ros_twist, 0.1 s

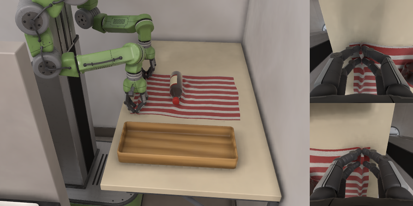R 242 -134 817, 1 0 -100, -100 -2 -1, 0, tips 18 -6 148, 18 9 148, -18 12 147, -18 -11 147. L 244 135 817, 1 0 -100, 100 1 1, 0, tips 18 7 147, 18 -9 147, -18 -7 148, -18 9 148. Base. Camera 462 -1196 1655, -11 79 -60, 99 12 -1

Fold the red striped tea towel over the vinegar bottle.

right_twist: {linear: {x: 0.000, y: 0.000, z: 0.000}, angular: {x: 0.00, y: 0.00, z: 0.00}}
right_gripper: {position: 0.000}
right_thumb: {thumb_x: 0.000, thumb_y: 0.100, thumb_z: -0.076}
right_index: {index_x: 0.000, index_y: -0.141, index_z: -0.115}
right_middle: {middle_x: 0.000, middle_y: -0.143, middle_z: -0.113}
right_ring: {ring_x: 0.000, ring_y: 0.135, ring_z: -0.108}
left_twist: {linear: {x: 0.003, y: -0.004, z: 0.007}, angular: {x: 0.00, y: 0.00, z: 0.00}}
left_gripper: {position: 0.000}
left_thumb: {thumb_x: 0.000, thumb_y: -0.090, thumb_z: -0.073}
left_index: {index_x: 0.000, index_y: 0.124, index_z: -0.109}
left_middle: {middle_x: 0.000, middle_y: 0.124, middle_z: -0.117}
left_ring: {ring_x: 0.000, ring_y: -0.119, ring_z: -0.116}
cmd_vel: {linear: {x: 0.000, y: 0.000}, angular: {z: 0.00}}
